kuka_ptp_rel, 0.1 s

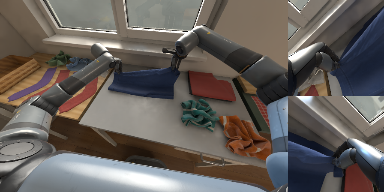R joints 76 48 -61 76 -122 72 -129, 691 -104 911, -1 1 -100, 99 -11 -1, 0, tips 16 40 123, 24 56 125, 6 55 125, -13 48 121. L joints 37 55 -32 98 47 -69 32, 668 272 853, -1 0 -100, -99 11 1, 1, tips 17 -40 124, 24 -56 126, 6 -58 125, -13 -49 121. Torso joints 552. Base. Head 8 52. Camera 125 11 1299, 61 9 -79, 14 -99 0

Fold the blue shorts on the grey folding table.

R: PTP_REL {A1 -0.58, A2 -0.97, A3 -0.45, A4 -1.84, A5 -0.45, A6 -1.49, A7 -0.53}
L: PTP_REL {A1 0.18, A2 -0.59, A3 -0.46, A4 -1.05, A5 -0.36, A6 0.63, A7 -0.26}
L: GRIP(0.0)
